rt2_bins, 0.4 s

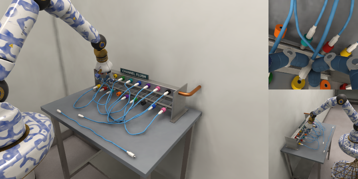R 619 92 128, 31 19 -93, 3 98 21, 6, tips 0 -16 133, 4 4 132, -9 7 131. Base. Camera -45 -648 511, 71 58 -41, 63 -78 0

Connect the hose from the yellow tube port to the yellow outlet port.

0 145 132 122 127 126 132 255 128 129 127 128 128 128 129 128 128 128 128 128
